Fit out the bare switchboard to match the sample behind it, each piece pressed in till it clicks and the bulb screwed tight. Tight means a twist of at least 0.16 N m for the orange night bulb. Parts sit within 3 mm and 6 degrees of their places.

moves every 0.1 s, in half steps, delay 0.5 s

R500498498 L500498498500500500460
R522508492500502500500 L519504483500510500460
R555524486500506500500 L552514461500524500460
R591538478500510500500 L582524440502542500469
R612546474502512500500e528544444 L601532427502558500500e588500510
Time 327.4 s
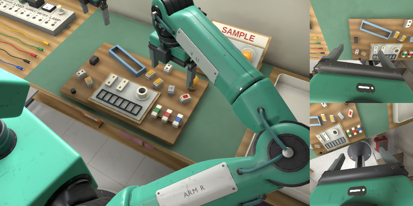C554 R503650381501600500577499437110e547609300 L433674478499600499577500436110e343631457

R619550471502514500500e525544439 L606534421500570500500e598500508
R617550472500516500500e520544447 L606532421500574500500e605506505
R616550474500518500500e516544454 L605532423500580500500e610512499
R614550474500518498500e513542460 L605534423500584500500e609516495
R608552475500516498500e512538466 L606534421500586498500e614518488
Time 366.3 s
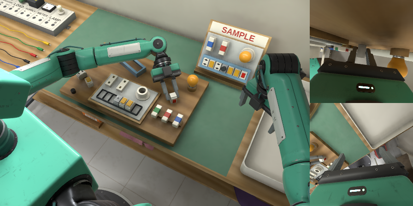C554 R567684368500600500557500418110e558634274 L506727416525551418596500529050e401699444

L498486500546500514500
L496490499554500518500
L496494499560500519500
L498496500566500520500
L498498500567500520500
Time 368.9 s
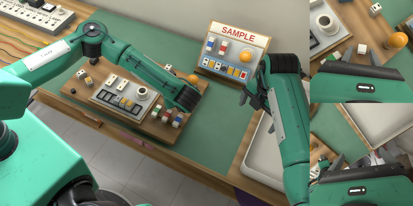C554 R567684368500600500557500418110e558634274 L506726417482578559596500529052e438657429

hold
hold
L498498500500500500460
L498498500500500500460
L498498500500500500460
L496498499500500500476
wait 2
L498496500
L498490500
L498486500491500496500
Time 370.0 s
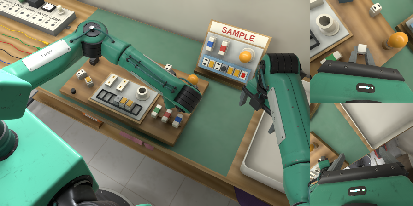C554 R567684368500600500557500418110e558634274 L506726417482578559596500529023e438657430

L496484499477500492500
L496486501462500487500
L496492499448500485500e446514549
L498496500440500481500
L498498500433500478500
L498500500429500477500
L498498500425500476500
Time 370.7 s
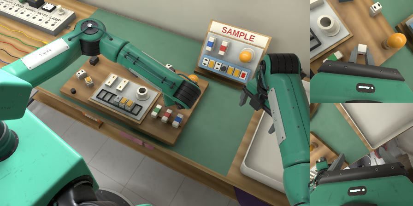C554 R567684368500600500557500418110e558634274 L506723416485585550596500529023e433657435

L498498498425500476500
L498500498427500477500e441578514
L496500497431500477500
L498502500435500478500
L498508500442500481500
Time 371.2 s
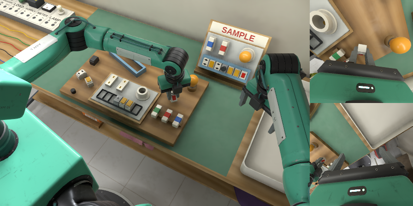C554 R567684368500600500557500418110e558634274 L506723416501600495596500529023e414669448

L498512500454500486500
L498510498469500490500
L496510497485502495500
L496508497
L498508498500500500500
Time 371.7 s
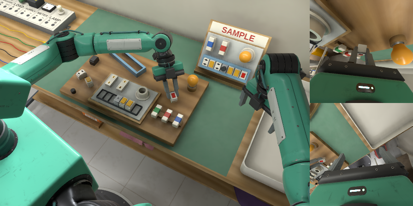C554 R567684368500600500557500418110e558634274 L506723416519576438596500530023e402689449

L498506500
L498506502
hold
L496500499
hold
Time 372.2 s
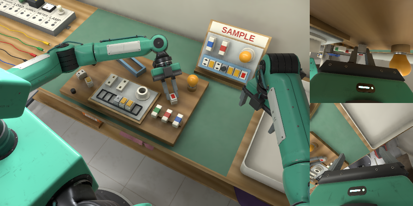C554 R567684368500600500557500418110e558634274 L506726416523561424596500529023e401695446

hold
L498500500500500500531
hold
hold
hold
L496494499504500501500
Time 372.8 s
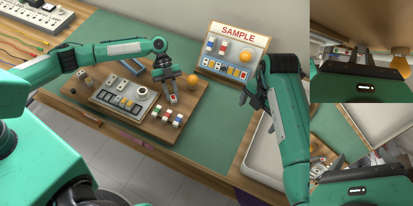C554 R567684368500600500557500418110e558634274 L506727416523562425596500529023e401695446

L496486499508500501500
L498478500515500505500
L498474500523500506500e512456514
L498472500531502510500
L498472500537506511500
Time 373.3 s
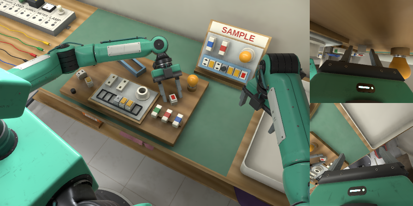C554 R567684368500600500557500418110e558634274 L506727416523562425596500529054e401695446

L498478498541520509500
L498488500543540508500
L498494502546558504500
L498496502547568500500
L498498502545576496500e548450480
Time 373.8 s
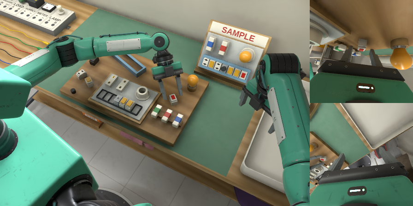C554 R567684368500600500557500418110e558634274 L506722416518577438596500528054e404684449

L498498502540582491500
L498498500535584486500
L498498500528584483500
L498498500519582483500e497478506
L498498502510576490500
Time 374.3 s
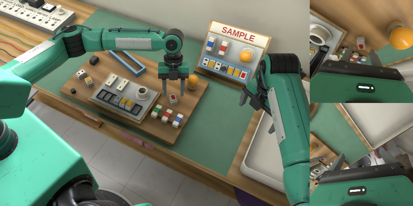C554 R567684368500600500557500418110e558634274 L506720416496596471599499483054e417670446

L498498500505568497500
L498498500500558500500
L498498500500540500500
L496498501500518500500
L496498499
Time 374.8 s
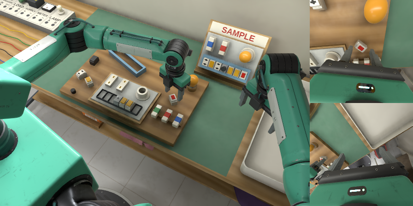C554 R566684368500600500557500418110e558634274 L506720416499600499560500420054e418664446

hold
hold
hold
hold
hold
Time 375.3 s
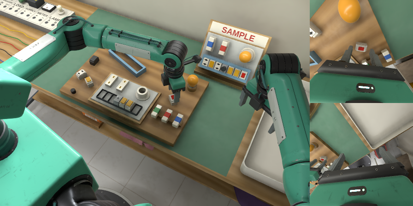C554 R567684368500600500557500418110e558634274 L506720417500600500527500404054e418664446

L494514499
L492530499500498498500
L494536501
L496528501500498500500
L496516499
L498504498
hold
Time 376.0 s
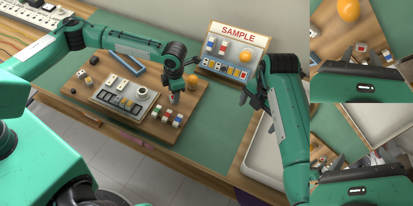C554 R567684368500600500557500418110e558634274 L506723416500600500528500404054e418666446

hold
hold
hold
L498498502500500500460
L498498500500500500460
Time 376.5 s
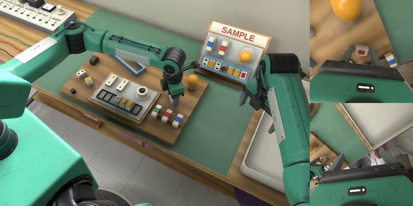C554 R567684368500600500557500418110e558634274 L506727416500600500529500404054e418668446

L498498500500500500460
L496498499500500498490
L494486499500504498490
L492462499500510500490
L489446496500516500500e497468506
L479446492500520500500
L472452489500526500500
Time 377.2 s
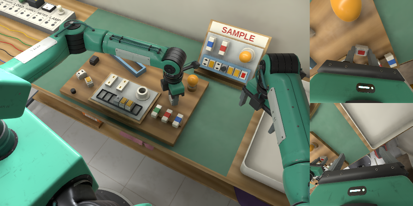C554 R567684368500600500557500418110e558634274 L506727416500600500529500404039e417668446

L462460485500530502500
L454468484500532502500
L446478482500534500500
L435486478500540500500
L418492471500548502500
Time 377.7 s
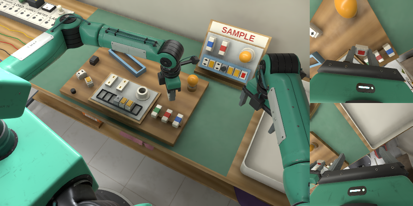C554 R567684368500600500557500418110e558634274 L502716415501600500514500401039e415662448

L410498468500552502500
L408506467500548502500e447498521
L423510474500538502500e452502518
L444514482500524502500
L468514488500512502500
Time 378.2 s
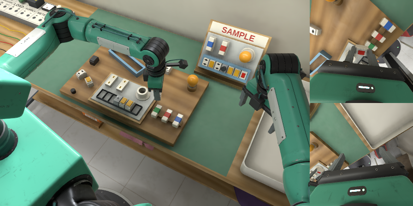C554 R567684368500600500557500418110e558634274 L487711410500600501479501402039e405660453

L485510493
hold
hold
hold
hold
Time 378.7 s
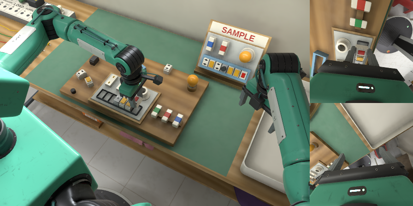C554 R566684368500600500557500418110e558633274 L470714404500600501452500413039e395661457

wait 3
L498522502498500500500
L498542502
L498542502498500498500
L498526500
hold
hold
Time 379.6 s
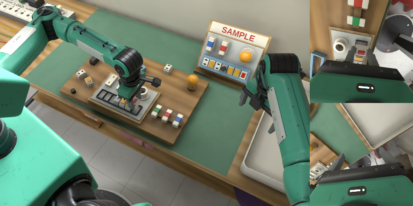C554 R567684368500600500557500418110e558633274 L470714404500600501451500413039e394662457

hold
L498514500
L498524500
L498524500
L498514500
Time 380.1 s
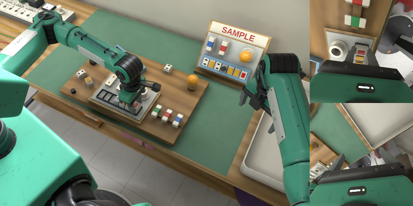C554 R566684368500600500557500418110e558633274 L470721404500600500451500413039e394666457

L498504502
L498498502
L498496500
L498496500500500500500
hold
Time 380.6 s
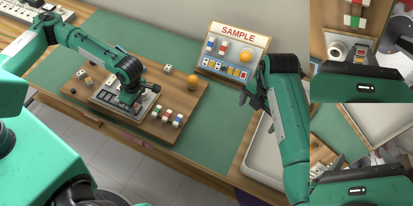C554 R566684368500600500557500418110e558633274 L470723404500600500451500413039e393667457

hold
L498496500500500500515
hold
hold
hold
L498496500
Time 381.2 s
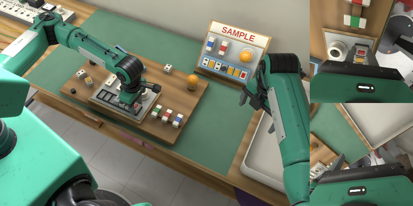C554 R567684368500600500557500418110e558633274 L470723404500600499451499413039e394667457

L496476499
L493458503
L472462519500502500500
L446480539500504500500
L418490562500508500500e398486522
L399494577500514500500
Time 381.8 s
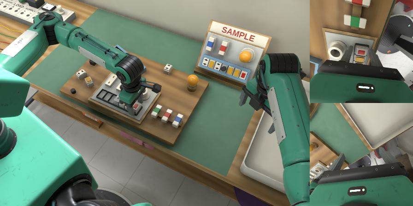C554 R567684368500600500557500418110e558633274 L470722404500600499451499413054e394666457

L391496584500516500500
L389500584500518500500
L389500584502520500500
L389500584502520500500e364486477
L391498584502518500500
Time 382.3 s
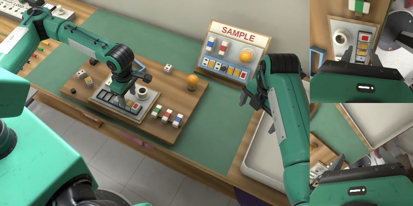C554 R567684368500600500557500418110e558634274 L458716414500600499447500415054e374661462

L396500579500516500500
L408506571500514502500
L425512558502510502500
L446520539502508500500
L465524524
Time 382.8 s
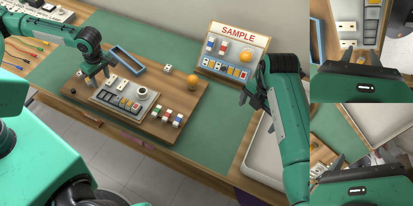C554 R566684368500600500557500418110e558634274 L429716436501600500434500425054e335659458

L484516511
L495506503
hold
hold
hold
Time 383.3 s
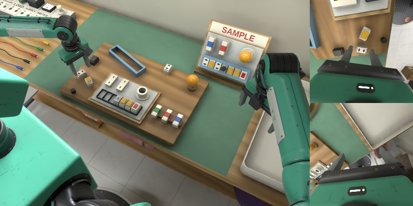C554 R566684368500600500557500418110e558634274 L410719452501600500426500432054e316659450

hold
L500498498
L502498498
hold
hold
hold
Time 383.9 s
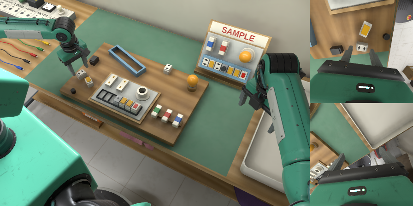C554 R566684368500600500557500418110e558634274 L409721453500600500426500432054e316659449

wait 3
L496512497
L496526497500502500500
L496530497
L498524498
L498514498
hold
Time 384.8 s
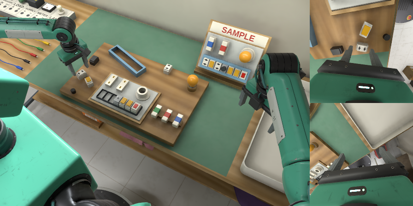C554 R566684368500600500557500418110e558634274 L409721453500600500426500432054e316660450

hold
hold
L500498498500500500460
L500498498500500500460
L498498500500500500460
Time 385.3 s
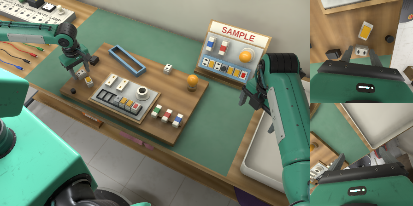C554 R566684368500600500557500418110e558634274 L409727452500600500426500433054e316661450

L498498500
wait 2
L500500498500500500490
L498500498500500500490
L498482498500500500490
L498454498e500480502
L505440495500498500500
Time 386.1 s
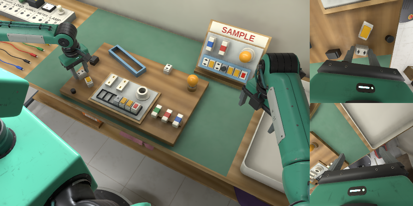C554 R566684368500600500557500418110e558634274 L409727453500600500426500433039e316661450

L510446488500496500500
L523458476500494500500
L535468466500492500500
L554478451500488500500
L571486434500482500500
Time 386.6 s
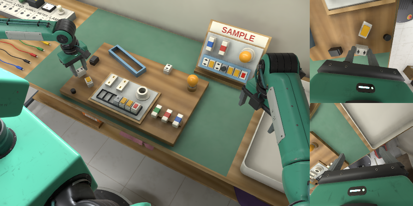C554 R566684368500600500557500418110e558634274 L409720452500600500426500433039e316658450

L584494420500478500500
L593498411500476500500
L593500411498476500500e631506530
L589502414498478498500e629504519
L572508430500482498500e606506511
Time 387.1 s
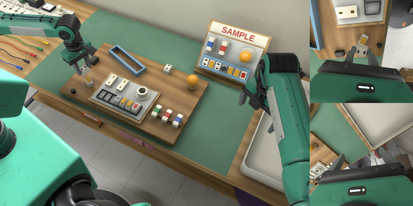C554 R566684368500600500557500418110e558634274 L420712442500600500433500426039e328658455

L550516450500488498500
L527512474
L508506489
hold
hold
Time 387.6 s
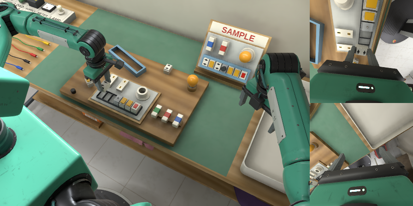C554 R567684368500600500557500418110e558633274 L443713420500600500449500414039e360659462

hold
hold
hold
L498500502
hold
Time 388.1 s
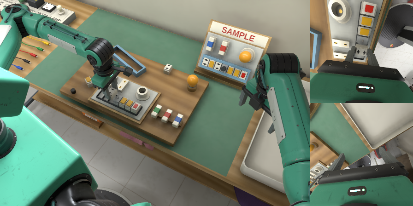C554 R566684368500600500557500418110e558633274 L447715417501600500451500413039e365661462

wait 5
L496516499
L496532499
L496534499
L498522500498500500500
L498510498
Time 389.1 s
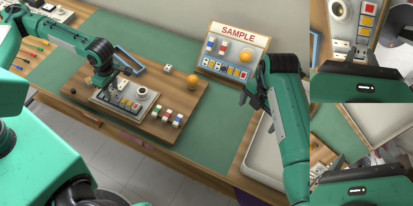C554 R566684368500600500557500418110e558633274 L447715417501600500451500413039e365661462

hold
L500504500500500500500
L498498500
L498498500
L498510500
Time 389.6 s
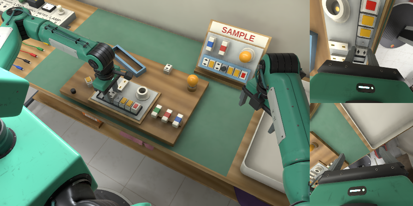C554 R566684368500600500557500418110e558633274 L446721417500600499451500413039e365664462

L498522500
L498520500
hold
L498510500
L498500500
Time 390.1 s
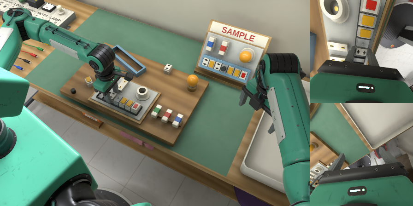C554 R566684368500600500557500418110e558633274 L447723417500600499451500413039e365665462

L498496500
hold
hold
hold
L498496500500500500515
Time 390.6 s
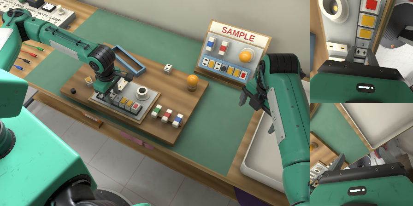C554 R567684368500600500557500418110e558634274 L446723417500600499451500413039e365665462

hold
hold
hold
L498498498
L498484500
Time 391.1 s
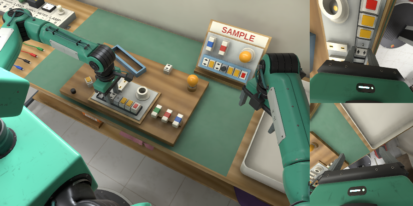C554 R566684368500600500557500418110e558633274 L446723417500600500451500413049e365665462

L496468501500498500500
L486466510500492500500
L474476520500482500500
L457484535500466500500
L445488545500448500500e428486495
L436494553500432500500
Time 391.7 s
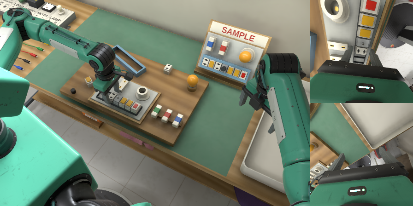C554 R567684368500600500557500418110e558633274 L446719417500600500451500413054e365664462

L433498557500424500500
L435500555500426500500
L440502550500432500500
L448508541500446500500
L457514535500458500500
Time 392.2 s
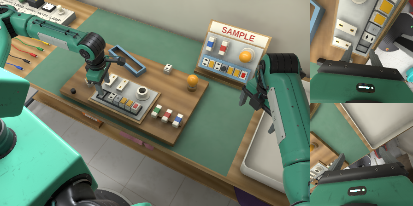C554 R566684368500600500557500418110e558634274 L435715427500600500486500401054e349660461

L469518527502472500500
L481520517502482500500
L489514506
L496506501500498500500
L498500500500500500500
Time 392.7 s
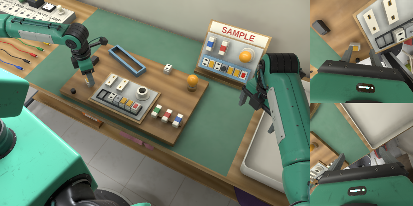C554 R566684368500600500557500418110e558634274 L421717440500600500541499409054e329661456

L500498498
hold
hold
hold
hold
